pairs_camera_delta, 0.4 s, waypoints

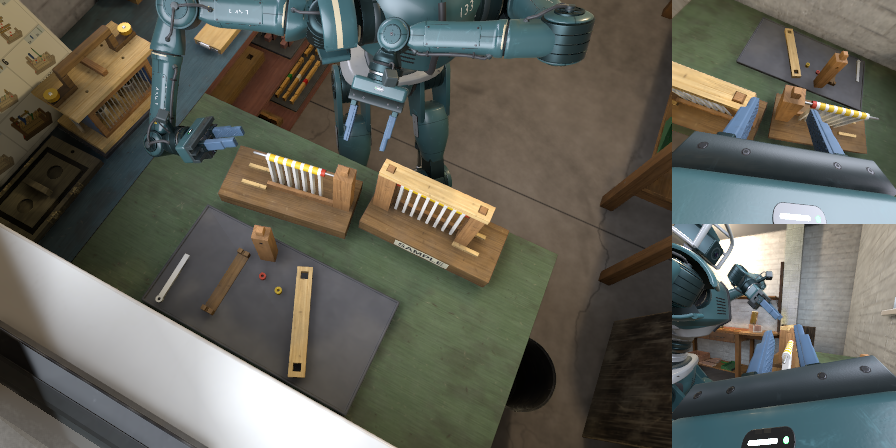R -222 -191 986, 92 0 -39, -26 75 -61, 28. L 62 -177 948, -26 91 34, -95 -30 9, 68. Base. Camera 1907, 1 -38 -92

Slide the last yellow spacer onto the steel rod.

R: position x=+10 y=+48 z=-41 rotation rx=+4.6 ry=-13.0 rz=+5.9 | L: position x=-1 y=+0 z=+0 rotation rx=-0.2 ry=+0.3 rz=-0.4 | base forward=+0 left=+0 turn_left=+0.0
